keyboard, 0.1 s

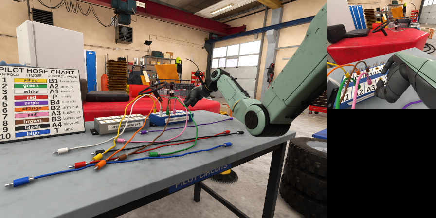R 120 147 930, -62 78 2, 4 1 100, 12, tips 22 35 129, 23 78 131, 8 53 90, -13 48 80. Camera 1100, 1 18 98, 100 -4 0

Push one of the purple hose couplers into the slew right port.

> d7 w4 i1 q1 l1
